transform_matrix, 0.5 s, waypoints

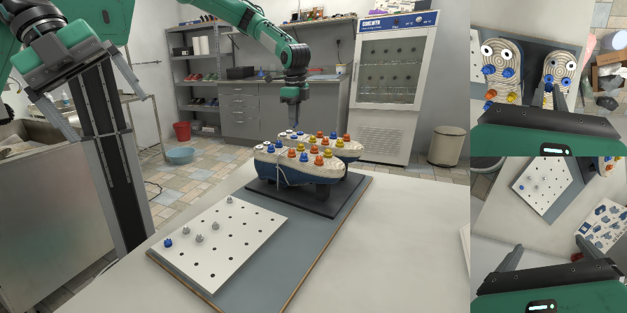R 517 13 365, 31 36 -88, 15 90 42, 110. L 302 572 206, 0 0 -100, -36 93 0, 17. Base. Camera 952 9 439, -82 42 -38, 48 88 -7
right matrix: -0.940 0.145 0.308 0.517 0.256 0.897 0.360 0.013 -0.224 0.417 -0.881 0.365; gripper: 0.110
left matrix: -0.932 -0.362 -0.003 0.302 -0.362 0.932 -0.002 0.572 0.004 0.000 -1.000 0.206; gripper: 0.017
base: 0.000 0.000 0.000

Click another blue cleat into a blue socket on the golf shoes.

left matrix: -0.932 -0.362 -0.001 0.303 -0.362 0.932 -0.002 0.573 0.001 -0.001 -1.000 0.169; gripper: 0.000
